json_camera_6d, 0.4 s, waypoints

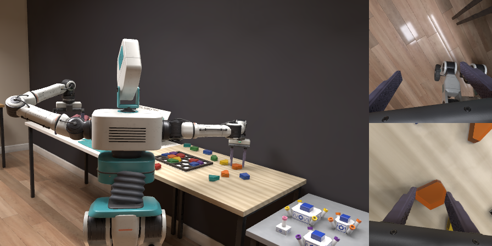R 333 262 2066, -6 98 19, -99 -8 11, 63. L -646 48 1831, -5 98 19, 91 -3 40, 128. Base. Camera 656, 5 -98 -19
{"right": {"position": [0.333, 0.262, 2.066], "rotation": [-0.119, 0.177, -0.977, -0.991, -0.081, 0.106], "gripper": 0.063}, "left": {"position": [-0.646, 0.048, 1.831], "rotation": [-0.402, -0.198, 0.894, 0.914, -0.029, 0.404], "gripper": 0.128}, "base": [0.000, 0.000, 0.000]}

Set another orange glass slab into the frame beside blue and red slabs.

{"right": {"position": [0.330, 0.230, 2.060], "rotation": [-0.141, 0.180, -0.974, -0.989, -0.076, 0.129], "gripper": 0.054}, "left": {"position": [-0.646, 0.048, 1.831], "rotation": [-0.402, -0.198, 0.894, 0.914, -0.029, 0.404], "gripper": 0.128}, "base": [0.000, 0.000, 0.000]}
